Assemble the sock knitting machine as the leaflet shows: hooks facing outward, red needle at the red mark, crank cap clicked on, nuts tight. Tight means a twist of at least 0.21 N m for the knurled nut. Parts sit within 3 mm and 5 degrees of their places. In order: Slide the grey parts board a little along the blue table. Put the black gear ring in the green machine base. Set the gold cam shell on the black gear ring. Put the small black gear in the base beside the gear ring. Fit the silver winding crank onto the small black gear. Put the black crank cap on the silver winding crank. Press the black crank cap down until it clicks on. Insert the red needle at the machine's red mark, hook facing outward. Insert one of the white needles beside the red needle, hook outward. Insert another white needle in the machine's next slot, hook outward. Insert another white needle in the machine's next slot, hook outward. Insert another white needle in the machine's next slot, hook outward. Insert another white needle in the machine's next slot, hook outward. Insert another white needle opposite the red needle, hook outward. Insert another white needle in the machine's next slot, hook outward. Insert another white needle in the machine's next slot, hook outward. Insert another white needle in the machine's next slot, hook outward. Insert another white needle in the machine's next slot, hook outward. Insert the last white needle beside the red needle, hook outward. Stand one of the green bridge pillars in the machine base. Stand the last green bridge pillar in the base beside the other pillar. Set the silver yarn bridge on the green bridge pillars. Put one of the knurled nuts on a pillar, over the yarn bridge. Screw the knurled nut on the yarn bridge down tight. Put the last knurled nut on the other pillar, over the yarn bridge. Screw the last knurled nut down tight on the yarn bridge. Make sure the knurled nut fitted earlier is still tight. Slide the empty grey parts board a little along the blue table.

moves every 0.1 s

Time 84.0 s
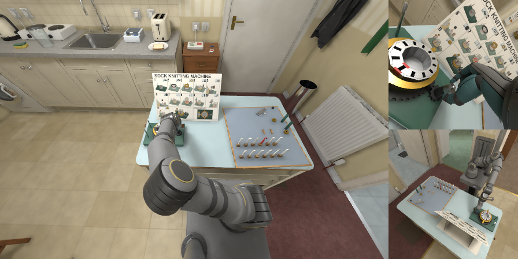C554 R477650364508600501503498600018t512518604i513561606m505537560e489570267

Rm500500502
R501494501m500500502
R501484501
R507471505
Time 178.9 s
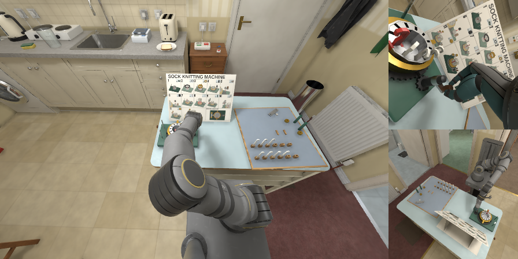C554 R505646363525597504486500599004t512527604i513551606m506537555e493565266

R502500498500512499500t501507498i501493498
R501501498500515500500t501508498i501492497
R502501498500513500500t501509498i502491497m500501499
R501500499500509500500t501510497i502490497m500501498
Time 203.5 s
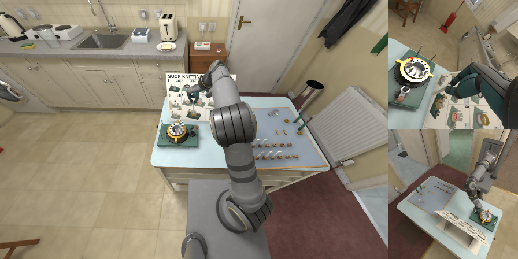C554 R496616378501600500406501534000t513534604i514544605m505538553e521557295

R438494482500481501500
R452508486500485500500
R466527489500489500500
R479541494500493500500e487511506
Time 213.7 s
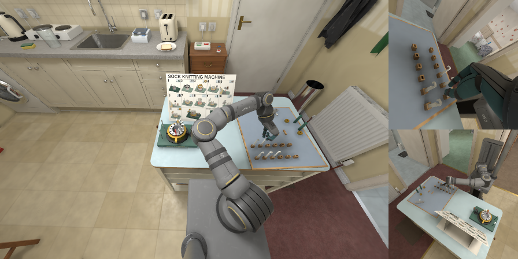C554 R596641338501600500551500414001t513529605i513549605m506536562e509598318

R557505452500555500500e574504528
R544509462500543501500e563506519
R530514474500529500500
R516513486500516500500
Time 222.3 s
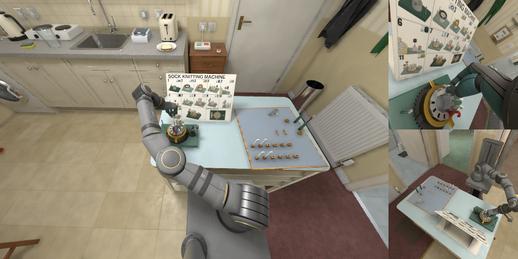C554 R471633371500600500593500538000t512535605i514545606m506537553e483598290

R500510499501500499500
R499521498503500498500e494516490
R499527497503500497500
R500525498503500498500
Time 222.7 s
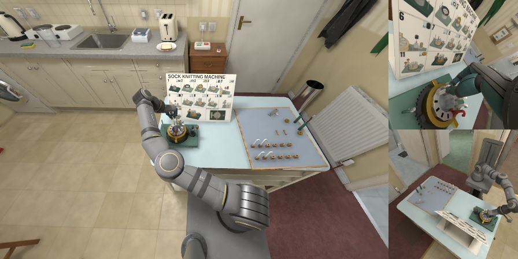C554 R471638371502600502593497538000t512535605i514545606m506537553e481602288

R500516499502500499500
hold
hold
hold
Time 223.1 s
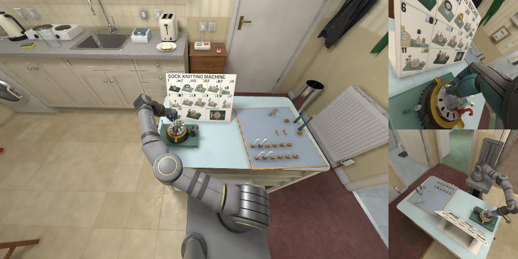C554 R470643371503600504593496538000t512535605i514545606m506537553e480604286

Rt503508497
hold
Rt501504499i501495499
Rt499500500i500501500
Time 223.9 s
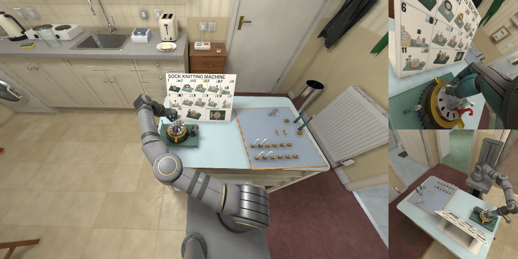C554 R470643371503600504593496538000t512532605i513547606m506537553e480604286

Rt500497500i499503500
Ri500502500m500500503
Rm500499504
hold
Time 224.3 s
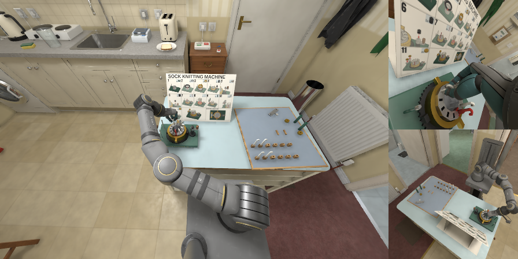C554 R470643371503600504593496538001t512530605i513550606m506537555e480604286

Rm500500502
Rm500500502
R502494500i500500499
R502484500m500500502
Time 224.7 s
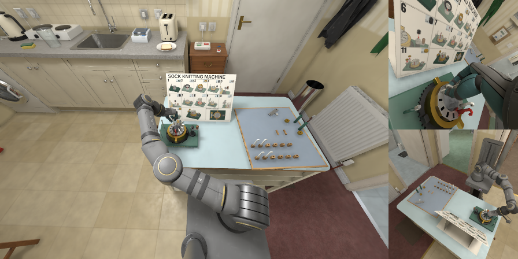C554 R471642371503600504593496538001t512530605i513549605m506536558e480604286

R509479499500503500500m500500502
R521479496500509500500
R540486492500517500500m500500502
R559493488499525501500i500500501e498498493
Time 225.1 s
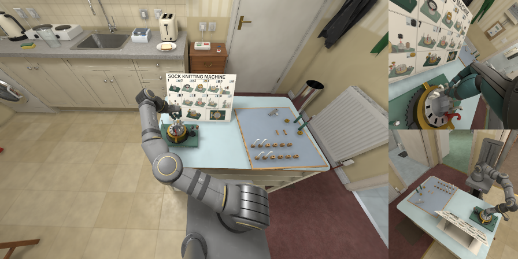C554 R478636369503600503596496527001t512530605i513550605m506536560e480601286

R573498485499531501500m500500502e498503498
R581501484499534501500
R584501483499536500500
R584502483499536500500
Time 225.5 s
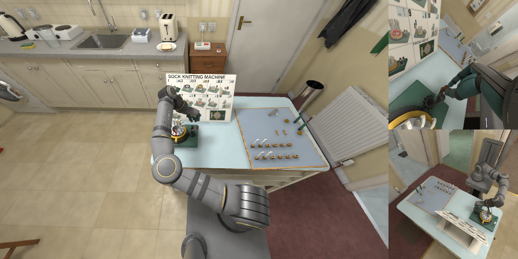C554 R503636364503600501599498490001t512530605i513549606m506536562e480602285

R585502483499536500500e509501521
R585502483500536500500e512503527
R585502483500536500500e516503532
R584501482500536500500e520501535
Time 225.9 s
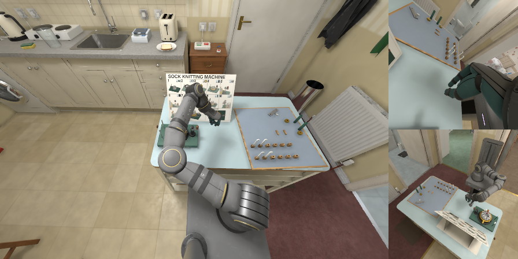C554 R531637358502600500587498451001t512530605i513549606m506536562e483602293

R584502482500536500500e525500538
R584502482500536500500e533499544
R584502483500536501500e540491544
R584502483500536501500e548486544
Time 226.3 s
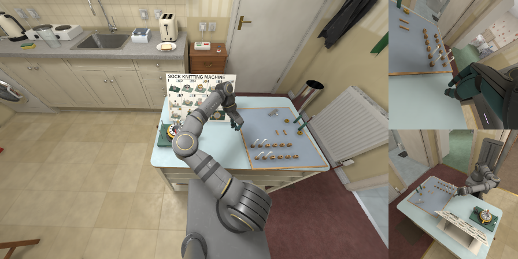C554 R558638352501600499561499420001t512530605i513549606m506536562e493601306

R584502482500535501500e555489543
R584502482500535500500e564485540
R581504483501534500500
R578508484501533500500e573489528
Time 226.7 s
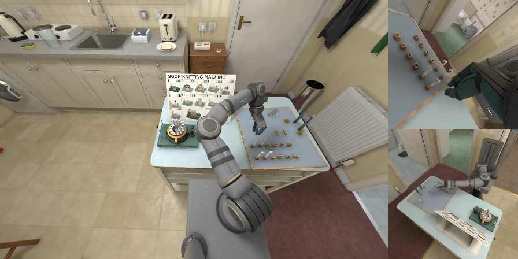C554 R584639347500600499525499403001t512530605i513549606m506536562e513597319

R565514486501527500500e563494519
R546521490501519500500e547500512
R526521494501511499500
hold
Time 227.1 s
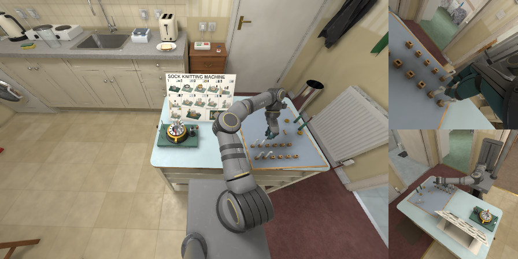C554 R599645343500600500504500400001t512530605i513549606m506536562e530596325

hold
R501502500
hold
hold
hold
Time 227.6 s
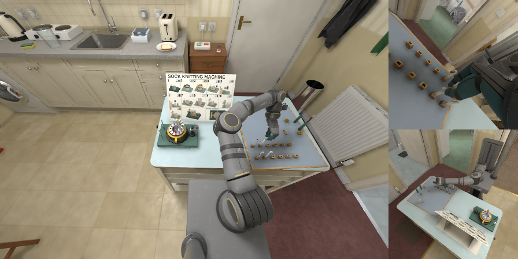C554 R599646343500600500503500400001t512530605i513549606m506536562e531596325

hold
hold
R499499500
hold
hold
R500500500
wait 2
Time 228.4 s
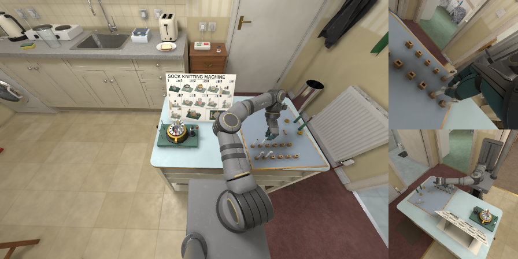C554 R599646343500600500503500400001t512530605i513549606m506536562e531596325

R500505500t500497500i499502500
R500510499500499500500
R500514499
R501514499t501499500
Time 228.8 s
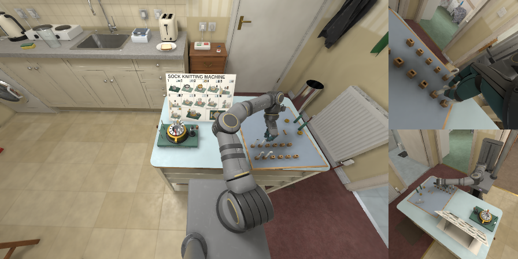C554 R599649343500600500504500400004t512527605i513551606m506537562e530597325

hold
R501505500
hold
hold
hold
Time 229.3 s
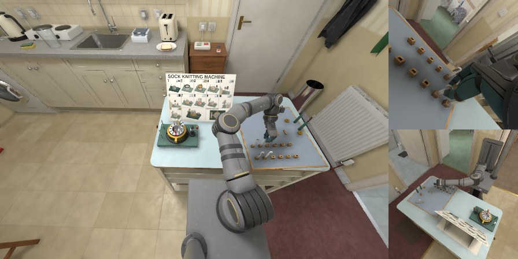C554 R599651343500600500504500400004t513527605i513551606m506537562e530598325

Rt500504500i501496500
Rt500506500i501493500
Rt500506500
Rt500506500i501494499
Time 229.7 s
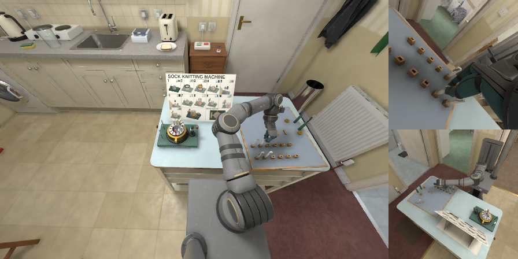C554 R599651343500600500504500400000t513532605i514546606m506537562e530598325

R500498500
R500491500t500505498i501493498
R500481500t501509496i502489496m500500497
R500470500
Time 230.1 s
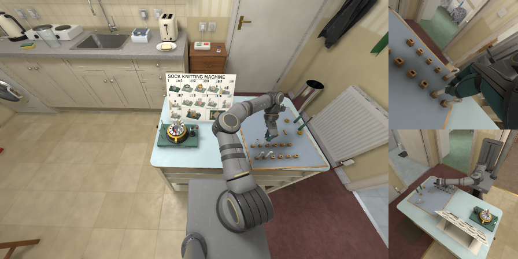C554 R599647343500600500504500400000t513533605i515544606m506537560e530597325

R499462500500499500500t501510496i502489496
R495451501500496500500t501510497i501491497m500500497
R488445502500493501500e492469489
R476451504499487500500e478470485
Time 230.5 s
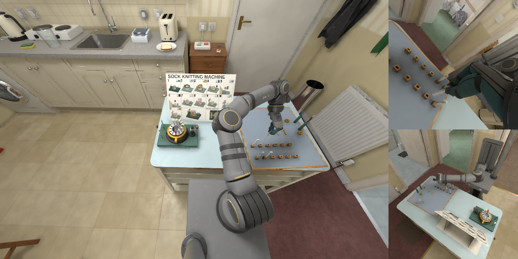C554 R596632344500600501509501400000t513533605i515543606m506537557e529590323

R463465507499480500500m500500497e463476481
R445479510499471500500e445482473
R431486512500463500500e433486463
R421489514500458500500t502510497m500501498
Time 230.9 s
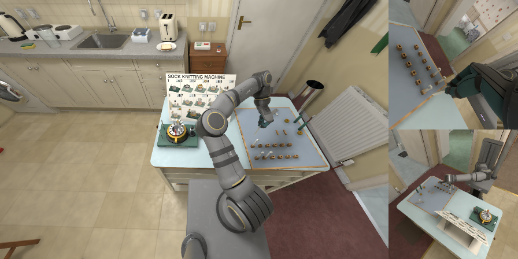C554 R579624347500600501541500409000t513533605i515543606m506537554e514583315

R417490514500456500500
R416491515499456500500
R416491514499456501500
R416491515499456501500
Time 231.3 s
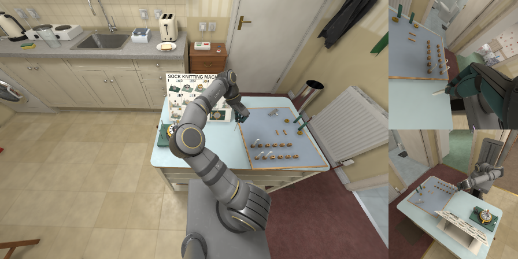C554 R551621352500600500580500440000t513533605i515543606m506538553e495579298

R417490515500456501500e472495449
R417491515500456500500t503511497
R417491514500456500500
R417491515500455500500
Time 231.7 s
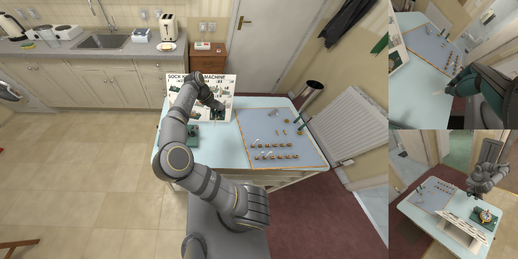C554 R524619357501600500599499485000t513533605i515543606m506538553e487578282

R417490515500455501500
R417490515500455501500
R416491515500456501500
R416491515500456501500
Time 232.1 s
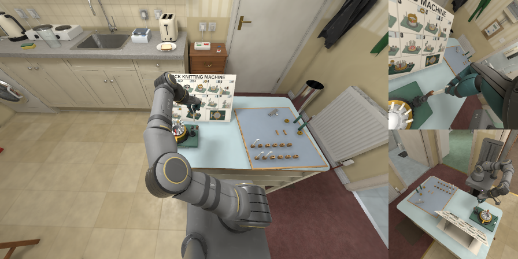C554 R497616362500600500594500535000t513533605i515543606m506538553e486576274

R418491515500457501500e500500496
R427493513500460501500
R439500512500466501500
R455517509500475501500t503511496i500492497
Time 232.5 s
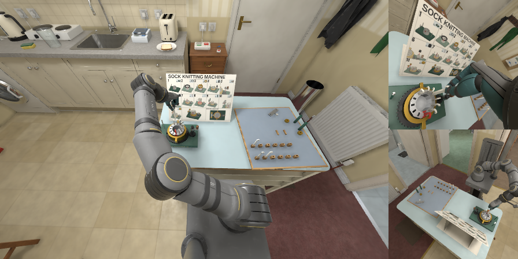C554 R473614366500600500570500572000t513533605i515543606m506538553e486576273

R470535507500483501500
R484546504
R493546502500495501500
R498532501
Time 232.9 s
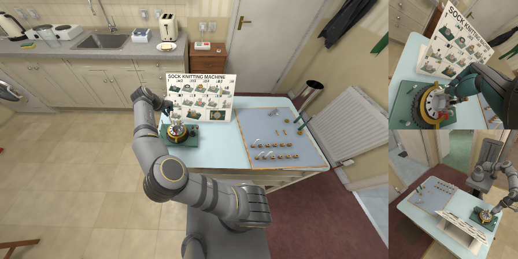C554 R467628367500600500561500579000t514532605i514543605m506538553e484579273

hold
hold
R502501501
hold
hold
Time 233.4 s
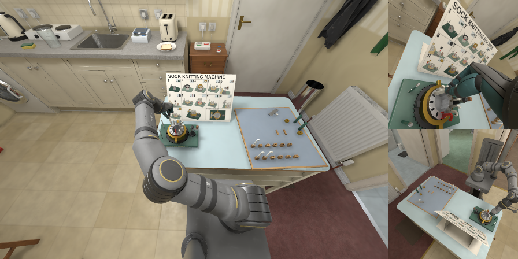C554 R467630368500600500561500579000t514532605i514542605m506538553e483581273

R502500500499498501500
R502501499498496501500
R501502499498496501500
R501503500
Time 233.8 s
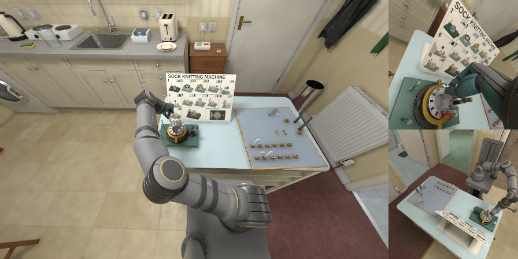C554 R467631367499600498558502581000t514532605i514542605m506538553e483580272

R501503500
R501503501
R501503500
R501504500
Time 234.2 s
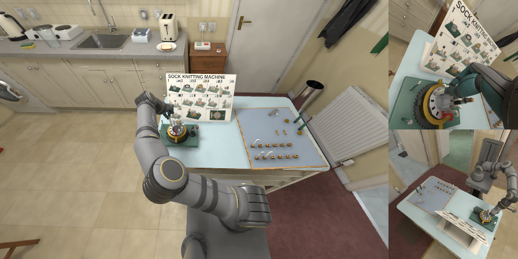C554 R467632367499600498558502582000t514532605i514542605m506538553e483580272

R501504500
R501504500
R501503501
hold
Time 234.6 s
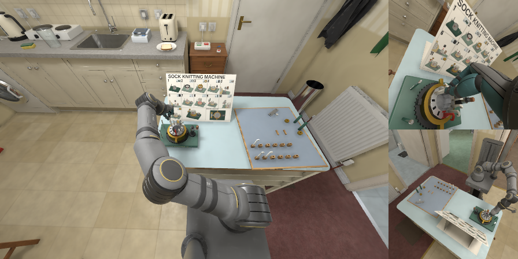C554 R467633367499600498558503582000t514532605i514542605m506538553e483580272

hold
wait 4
R502499500
hold
Rt501512496i501493498
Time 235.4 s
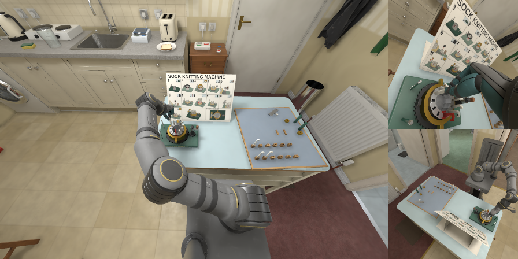C554 R467633367499600498558503582000t514532605i514542605m506538553e483580272

hold
hold
R502511501498500502500
R503522502497500503500e498506503
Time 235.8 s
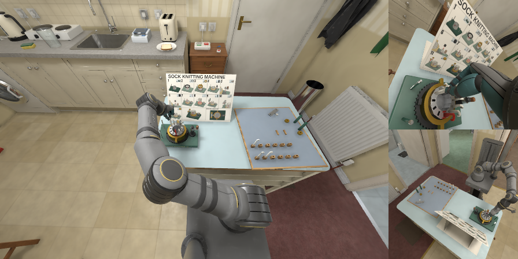C554 R467635367498600497558504582000t513533605i514544606m506538553e483580272

R504528503497500504500e497508504
R504525502
R503517501499500502500
hold
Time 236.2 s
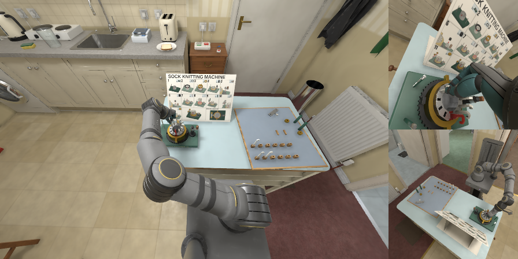C554 R468643368495600495557507582000t513533605i514544606m506538553e482582274

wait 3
Rt501506498i501496499
Rt500499500i500499500
R501500501i500501500
Rt500499500i500502500
Rt500499499i499503500
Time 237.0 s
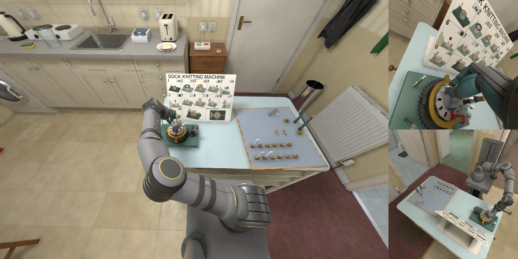C554 R468643368495600495557507581000t513530605i514543606m506538553e482583274

Rt500498499i499505500
Rt500496499i498510500m500499503
Ri499511500m500499506
Rt500499500i500505499m500499506
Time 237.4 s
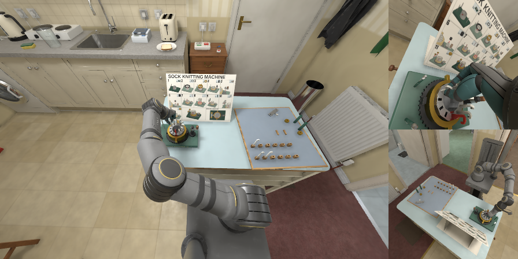C554 R468643368495600495557507582001t513527604i514545605m506537556e482583274

Rt500502500i499507500
Ri499507501m499500504
Ri499509502m500500502
R503495502i498510502m500500502
